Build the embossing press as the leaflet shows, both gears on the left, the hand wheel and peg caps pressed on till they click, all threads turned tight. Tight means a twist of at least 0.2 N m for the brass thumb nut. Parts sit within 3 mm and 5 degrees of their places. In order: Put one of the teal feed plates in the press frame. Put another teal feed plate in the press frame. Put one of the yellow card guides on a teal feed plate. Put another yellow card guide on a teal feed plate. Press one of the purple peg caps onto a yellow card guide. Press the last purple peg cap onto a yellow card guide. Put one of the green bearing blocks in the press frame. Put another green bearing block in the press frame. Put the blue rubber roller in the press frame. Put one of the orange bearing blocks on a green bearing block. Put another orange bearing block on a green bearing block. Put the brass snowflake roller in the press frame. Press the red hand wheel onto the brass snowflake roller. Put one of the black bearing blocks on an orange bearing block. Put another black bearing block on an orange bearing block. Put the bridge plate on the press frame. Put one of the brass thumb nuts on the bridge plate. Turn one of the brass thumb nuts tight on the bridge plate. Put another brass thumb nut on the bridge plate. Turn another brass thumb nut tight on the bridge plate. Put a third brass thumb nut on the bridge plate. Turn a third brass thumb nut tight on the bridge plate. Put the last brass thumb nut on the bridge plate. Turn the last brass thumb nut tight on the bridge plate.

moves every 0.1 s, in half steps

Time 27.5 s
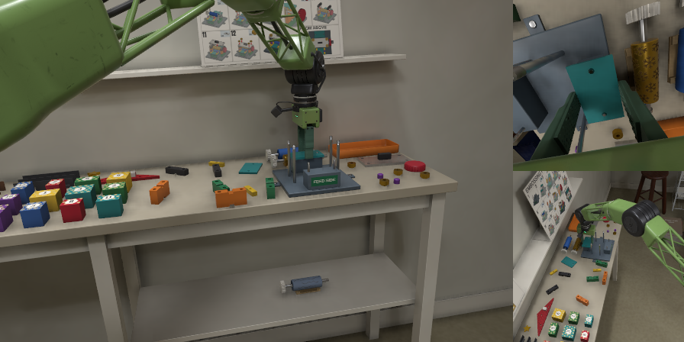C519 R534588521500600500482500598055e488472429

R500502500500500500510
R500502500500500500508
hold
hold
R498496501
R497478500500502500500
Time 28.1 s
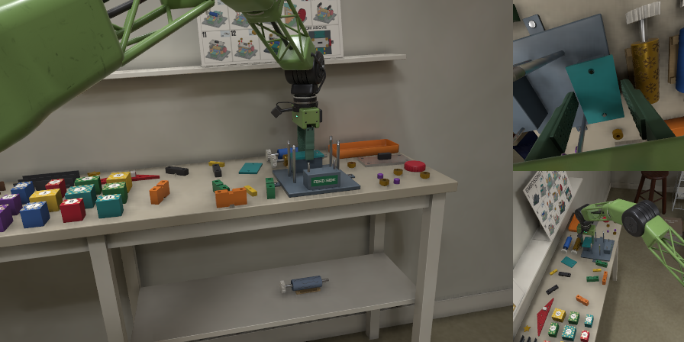C519 R534588522500600500482500598063e488472429

R494460502500508500500
R485456505504520499500
R474470509507534499500
R461488513511552501500
R452502518513566502500
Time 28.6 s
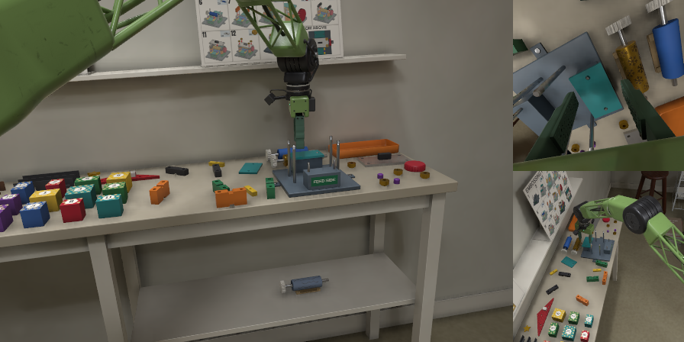C519 R528580523501600505508495600063e484463427

R446508517514574504500
R445510518515576505500
R442508518516576507500
R442510518518576508500
R445508518518576511500
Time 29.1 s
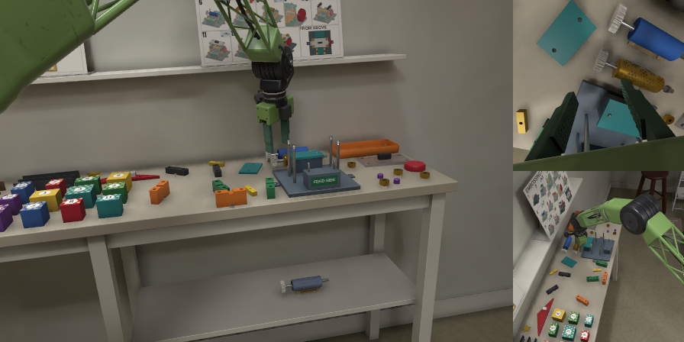C519 R513582528504598519571484568063e474456427

R445508518519576516500
R445510518520574517500
R446508517518572518500
R448506516516564518500
R458508512513554515500
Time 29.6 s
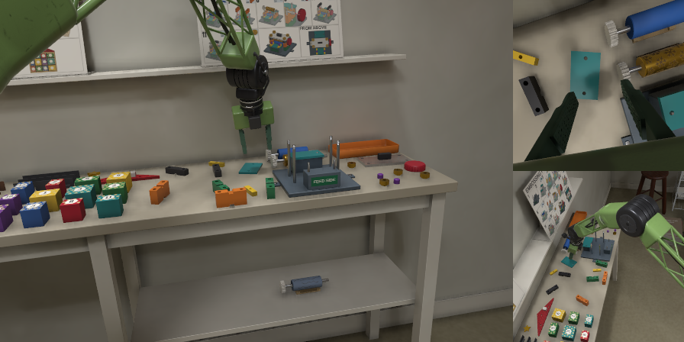C519 R498585533506595532600492505063e465451428

R469514513512542514500
R476518515509530511500
R489524512505516506500
R495522510501506502500
R501514504500502500500
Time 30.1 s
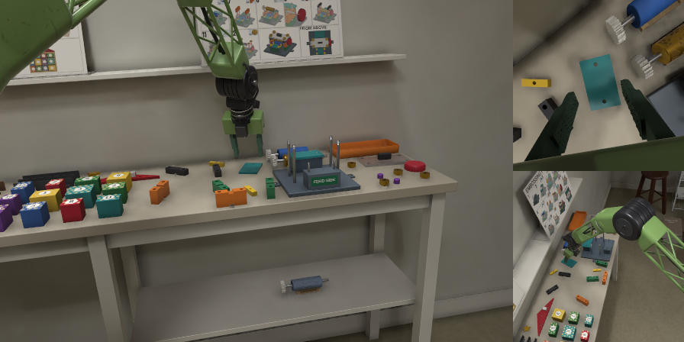C519 R493589536507593536598500481063e462454431

hold
hold
R502514506
R505530512
R506538516
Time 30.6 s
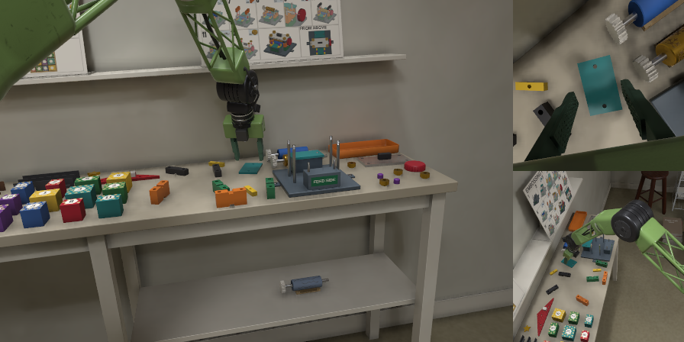C519 R493593537507593536598500481063e463457432

R503534516
R502530511
R502520509
R501508504
hold
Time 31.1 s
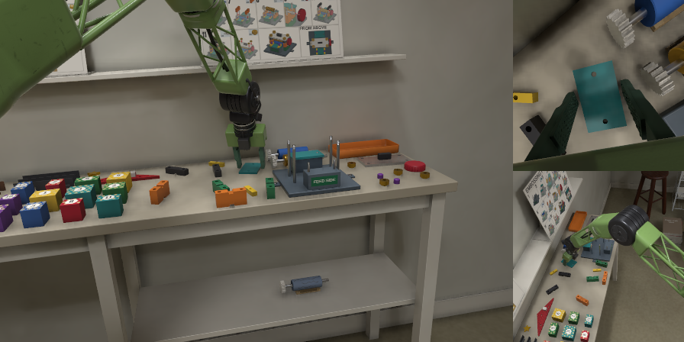C519 R494600540507593536598500481063e464464435

hold
R502500499500500500460
R500500500500500500460
R500500500500500500460
hold
hold
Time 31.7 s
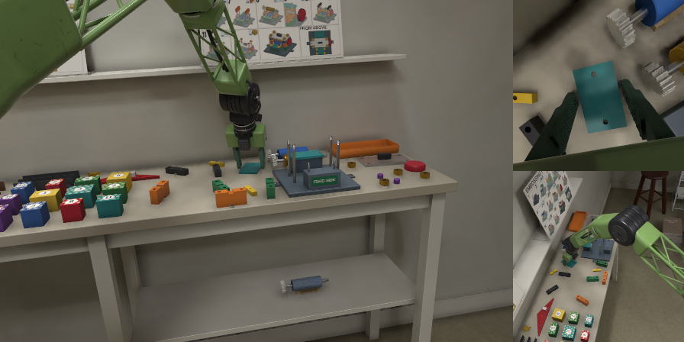C519 R494600540507593536598500481062e464464435

hold
R500500500500500500490
R500500500500500500490
R500500500500500500490
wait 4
R499474496
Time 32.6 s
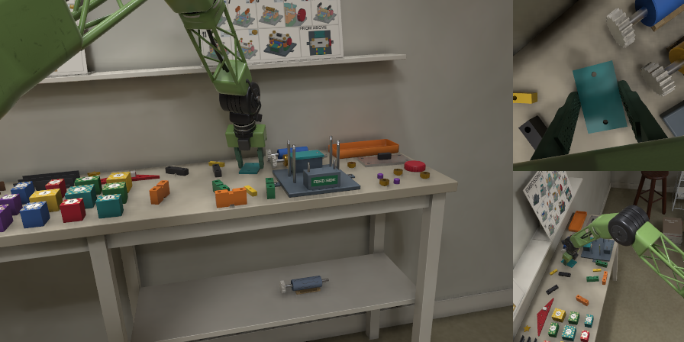C519 R494600540507593536598500481055e464464435

R498444489
R496408477
R497390466500502500500
R514390449497514503500
R536404438495528504500
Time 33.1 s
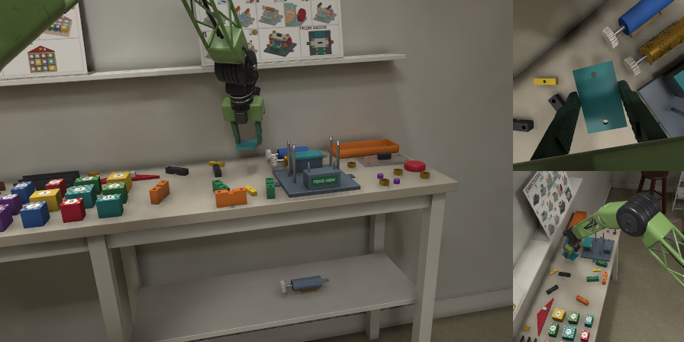C519 R494576533508593536597500476055e462444425

R559438431493542504500
R574466423493552504500
R583484424493556504500
R585490424493558501500
R585492424496560498500
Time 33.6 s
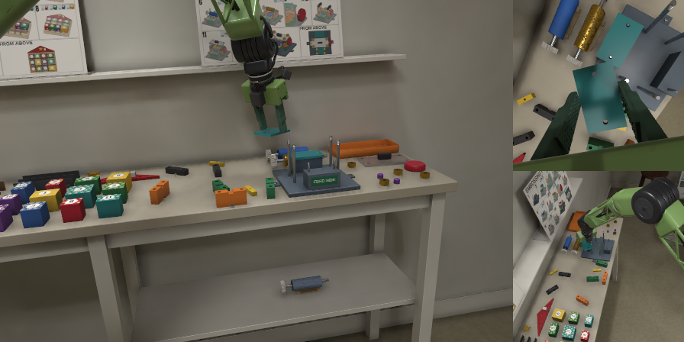C519 R514566513519595524576501435055e468433415

R588494425499560496500
R590492423499560496500
R585506424500560494500
R581524428502558493500
R564544445502544493500
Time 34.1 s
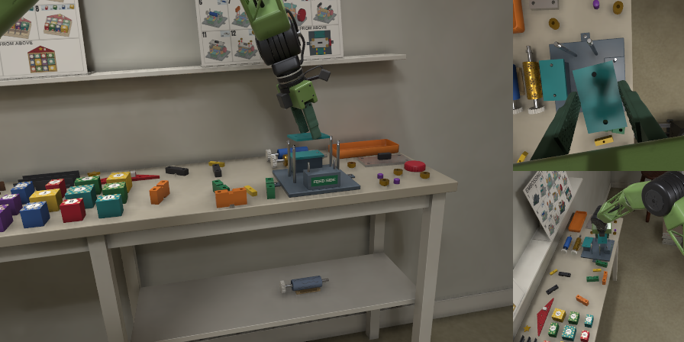C519 R537567492533594511531500405055e478431409

R540562466500526494500
R518560484500514497500
R506542495
R500522497
hold
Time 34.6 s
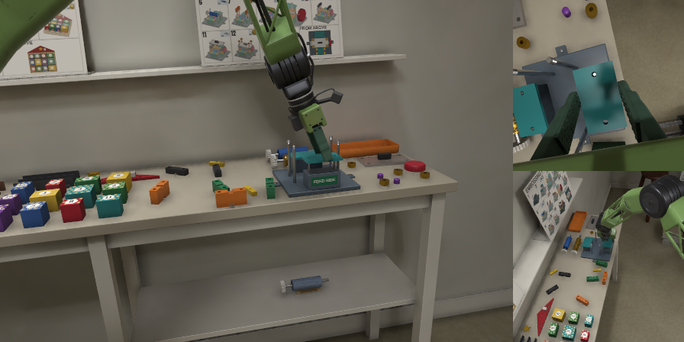C519 R542579488536593506518500402055e482438412

hold
hold
hold
R501502502
R501504504
R500508503
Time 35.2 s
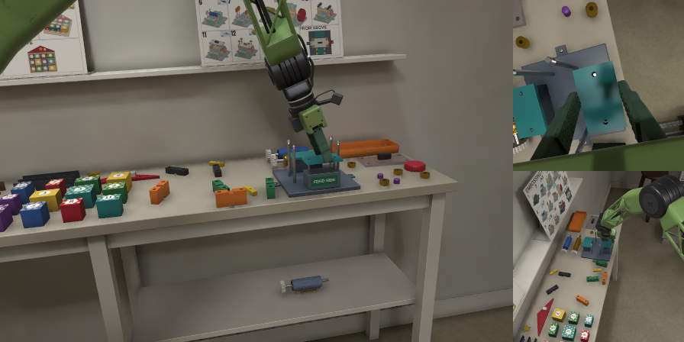C519 R543580488536593507518500402055e483438412

R500510500
R500510500
R500512500
R500510500502500499500
R500510500
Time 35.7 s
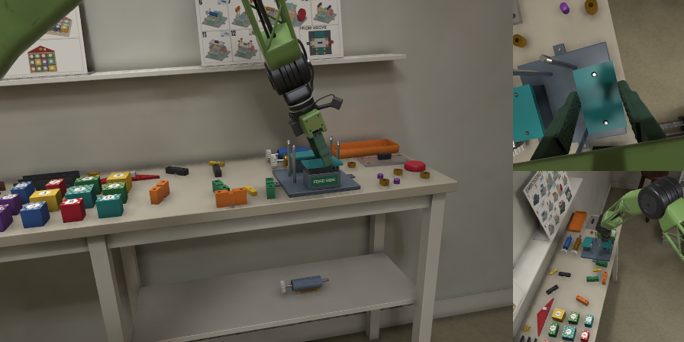C519 R543582488536593507518500402055e483440413

R500510500
R500510500
R500510500
R500508500
R500508500
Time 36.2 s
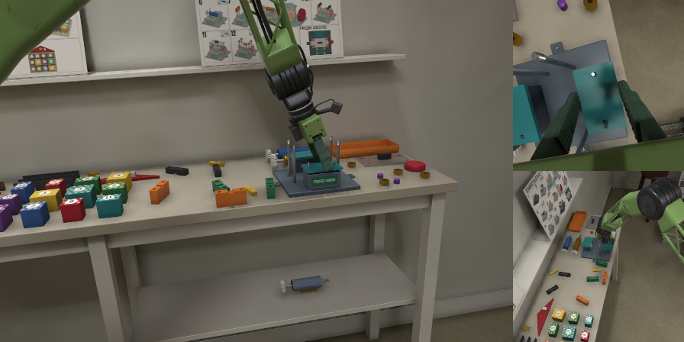C519 R543585488537593507518500402055e483442414

R500510500
hold
hold
hold
R500502500500500500510
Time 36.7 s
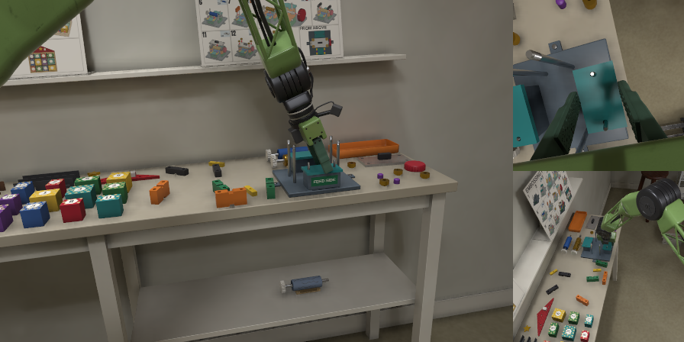C519 R543586488537593507518500402055e484442415

R500502500500500500508
hold
hold
R500494497
R499480490
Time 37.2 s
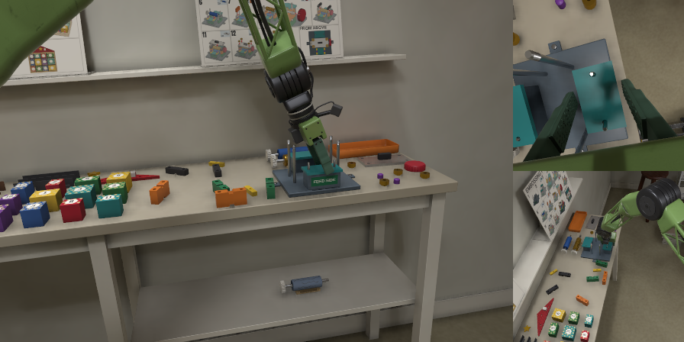C519 R543586488537593507518500402063e484442415

R496462477
R492450460
R484450451498498501500
R468460459495496507500
R446480480495492512500
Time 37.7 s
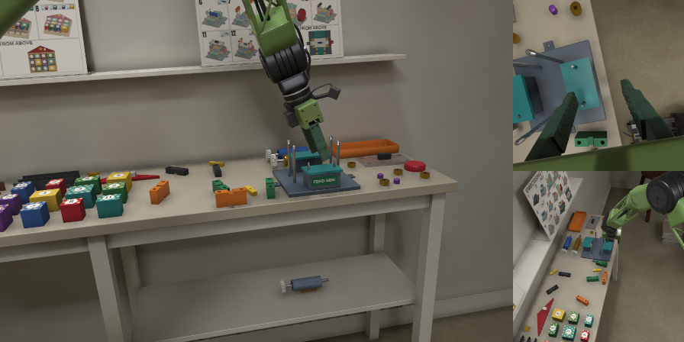C519 R537574478534594506520499402063e481430406

R420508505492488518500
R398526522490484522500
R387536531491482526500
R385536532492482528500
R390534531494484526500
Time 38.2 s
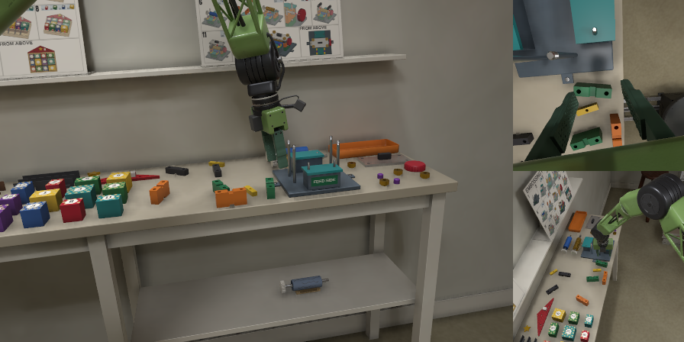C519 R509581484513599502535498406063e472431412

R398536529494484524500
R422536522496488520500
R448536516497492515500
R474532506
R491524502500498503500
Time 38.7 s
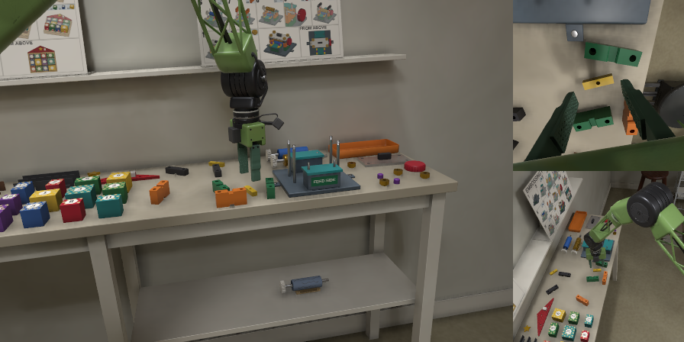C519 R494590488500600500543500410063e467438419

hold
R500504500
hold
hold
R500524500
R500546500
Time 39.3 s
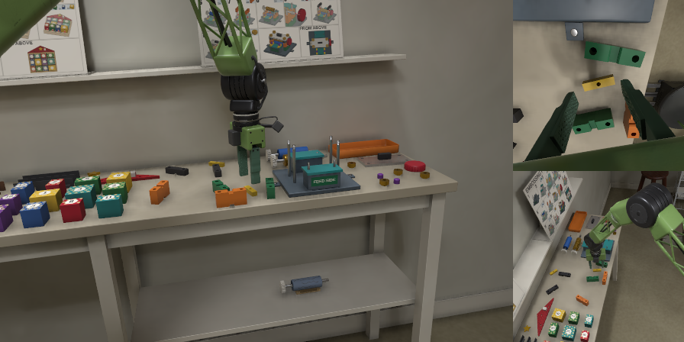C519 R494593488500600500543500410063e468440420

R501550502
R500532500
R500516500
hold
R500500500
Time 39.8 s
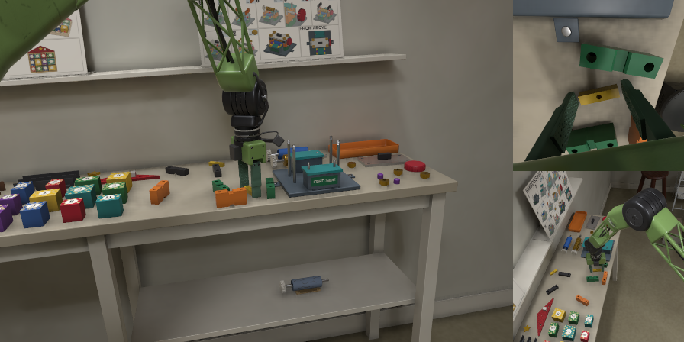C519 R494601488500600500543500410063e469446423

R500498500500500500460
R500500500500500500460
R500500500500500500460
R500500500500500500460
R500500500500500500490
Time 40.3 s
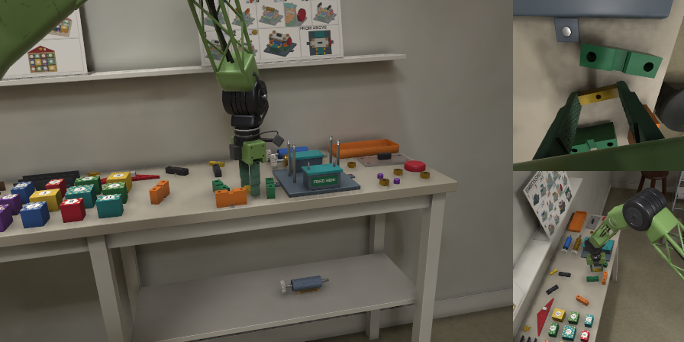C519 R494601488500600500543500410052e469445423

R500500500500500500490
R500500500500500500490
hold
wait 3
R502478499
R510454497500502500500
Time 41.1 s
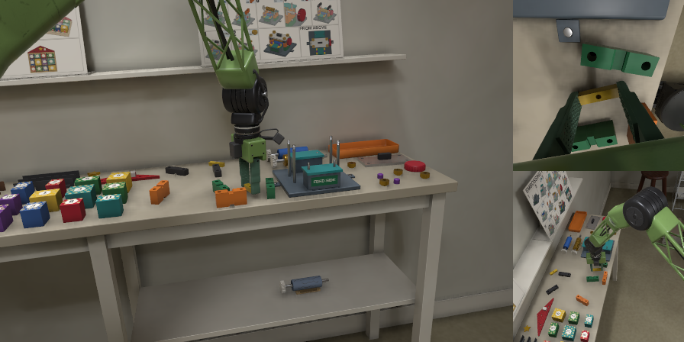C519 R494598488500600500543500410051e469444423

R532436488500506500500
R558436479500512500500
R583444468500516500500
R597454462500518500500
R599462462500520500500
